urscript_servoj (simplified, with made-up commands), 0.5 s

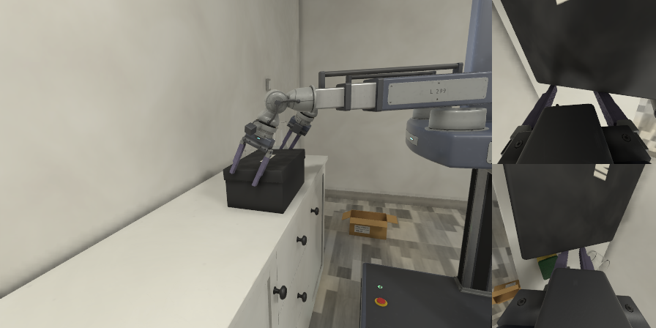R joints -35 52 49 -26 -68 -52, 600 75 131, 53 -12 -84, 85 7 52, 21. L joints 26 63 63 6 -65 -119, 635 413 118, 41 12 -90, -91 6 -41, 70. Torso joints 623. Camera 303 1128 357, 40 -88 -25, -92 -40 -6
right: servoj([-0.6075, 0.052, 0.049, -0.4577, -1.1911, -0.9095])
right: rq_move(189)
left: servoj([0.4503, 0.063, 0.063, 0.0960, -1.1301, -2.0766])
left: rq_move(31)
set_torso([0.623])

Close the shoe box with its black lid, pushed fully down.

right: servoj([-0.6131, 0.053, 0.050, -0.4512, -1.1835, -0.9001])
right: rq_move(191)
left: servoj([0.4466, 0.062, 0.062, 0.1039, -1.1339, -2.0763])
left: rq_move(32)
set_torso([0.604])
